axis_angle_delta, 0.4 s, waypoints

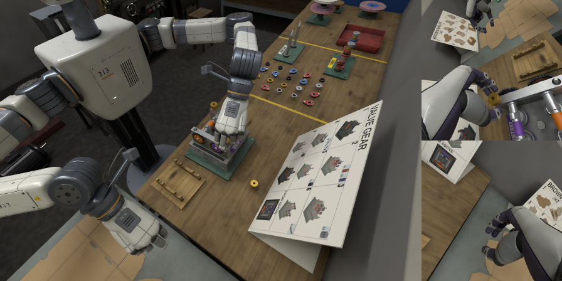R 563 -284 136, 0 0 -100, 100 5 0, 24, tips 15 27 124, 23 66 126, 7 67 125, -9 40 66, -21 39 59. L 555 30 164, -1 1 -100, -25 97 1, 30, tips 15 -24 124, 24 -69 126, 6 -69 125, -10 -40 61, -21 -40 55. Camera 765 -271 657, -40 44 -80, 80 60 -6

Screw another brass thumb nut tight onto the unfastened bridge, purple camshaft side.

right position: 0.0 -0.1 0.0; gripper: 2.4; thumb: 0.0 0.0 0.0; index: 0.0 0.0 0.0; middle: 0.0 0.0 0.0; little: 0.0 0.0 -0.1
left position: 0.0 -0.1 0.1; rotation: 0.00 -0.01 1.00 43.7; gripper: 2.9; thumb: 0.0 0.0 0.0; index: 0.0 -0.1 0.0; ring: 0.0 0.0 0.3; little: 0.1 0.1 0.3
